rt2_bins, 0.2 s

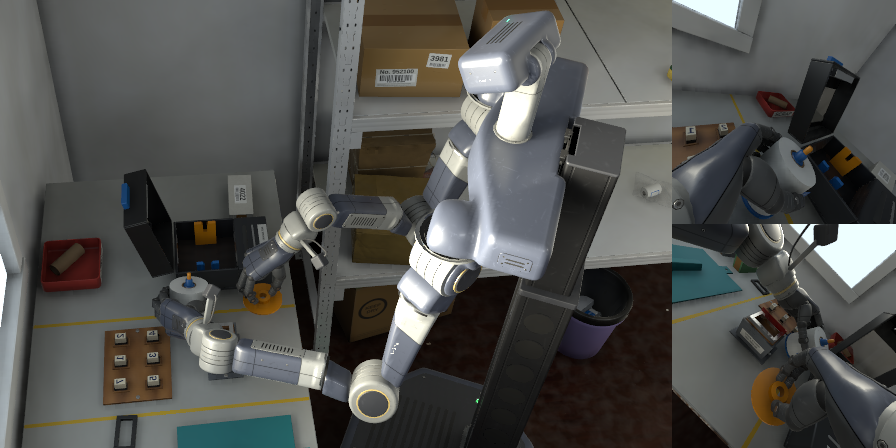R 446 145 74, 1 1 -100, 78 63 1, 24, tips 15 28 124, 24 67 125, 6 66 124, -10 42 57, -22 41 52. L 586 211 82, 12 -86 -49, -99 -16 4, 74, tips 15 -5 125, 21 -94 126, 4 -94 125, -13 -94 122, -28 -91 109. Base. Camera 28 1259 1549, 16 -67 -72, -95 -31 7

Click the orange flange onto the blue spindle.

0 145 129 164 133 126 109 232 128 129 128 128 128 128 128 128 128 127 129 127 128 128 128 130 135 130 104 124 120 97 128 128 128 128 128 128 128 128 128 128 128 128 128 128 128 128 128 128
